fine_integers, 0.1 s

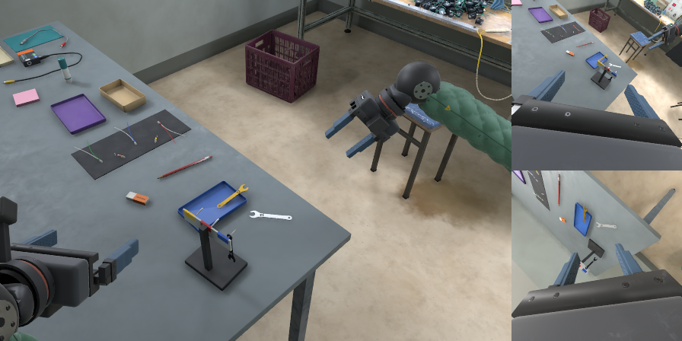R 876 -136 215, 33 62 -71, -50 -53 -69, 65. L 780 447 382, 59 -61 -53, -70 -71 4, 110. Camera 361 462 851, 60 -41 -69, -57 -82 0
87597,-13564,21536,-22336,7959,-1454,6504,78003,44660,38242,22757,-8972,12286,11000

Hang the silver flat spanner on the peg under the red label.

88827,-9716,18089,-23609,4650,-3218,5204,78027,44657,38226,22748,-8984,12301,11000
